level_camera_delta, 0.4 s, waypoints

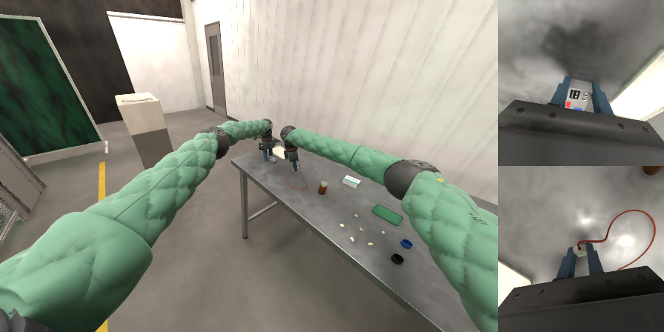R 263 534 785, 29 96 -3, -13 0 -99, 21. L 126 559 933, 13 98 -13, 71 0 71, 39. Camera 576, 0 55 83, 100 0 0

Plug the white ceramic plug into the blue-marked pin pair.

R494499514515534552479 L500500500500500500461
